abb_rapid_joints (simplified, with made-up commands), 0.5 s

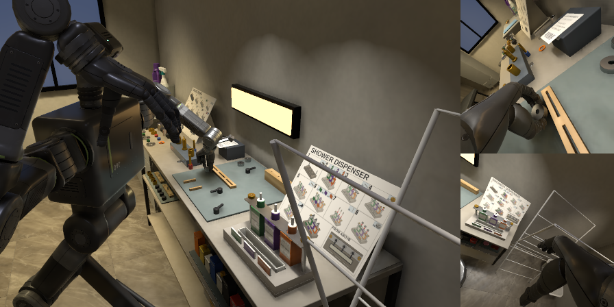R joints 107 67 -38 103 -75 116 -162, 320 -342 549, 0 0 -100, 89 45 0, 96, tips 15 -12 123, 21 106 124, 4 106 125, -13 107 122, -28 104 102. L joints 91 105 -127 104 52 -80 142, 139 644 35, 0 0 -100, 62 -79 0, 27, tips 16 -28 123, 24 -69 125, 6 -70 125, -9 -40 60, -21 -40 55. Torso joints 306. Base. Camera 596 -845 736, -21 90 -37, 98 22 -2
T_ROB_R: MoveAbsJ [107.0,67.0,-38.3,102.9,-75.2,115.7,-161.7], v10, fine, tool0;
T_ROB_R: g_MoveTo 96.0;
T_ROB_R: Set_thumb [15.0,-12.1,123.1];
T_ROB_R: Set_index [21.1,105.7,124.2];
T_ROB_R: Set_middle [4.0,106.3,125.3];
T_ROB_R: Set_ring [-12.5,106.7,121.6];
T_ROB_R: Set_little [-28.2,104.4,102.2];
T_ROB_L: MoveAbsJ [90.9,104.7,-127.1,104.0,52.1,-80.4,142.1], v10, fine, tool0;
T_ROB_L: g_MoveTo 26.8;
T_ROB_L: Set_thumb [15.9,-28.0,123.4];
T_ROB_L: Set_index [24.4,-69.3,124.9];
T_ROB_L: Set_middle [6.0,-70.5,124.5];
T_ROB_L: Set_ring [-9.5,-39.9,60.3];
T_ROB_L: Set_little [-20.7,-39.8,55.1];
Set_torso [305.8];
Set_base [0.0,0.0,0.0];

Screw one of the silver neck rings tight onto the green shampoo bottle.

T_ROB_R: Set_thumb [14.9,-12.0,123.1];
T_ROB_L: MoveAbsJ [90.8,106.5,-124.2,105.6,52.1,-82.9,140.2], v30, fine, tool0;
T_ROB_L: g_MoveTo 13.2;
T_ROB_L: Set_thumb [16.8,-42.4,119.7];
T_ROB_L: Set_index [22.4,-61.3,123.9];
T_ROB_L: Set_middle [6.0,-61.3,122.7];
T_ROB_L: Set_ring [-10.4,-41.0,56.2];
T_ROB_L: Set_little [-21.2,-41.3,51.8];
Set_base [-0.1,-0.2,0.0];
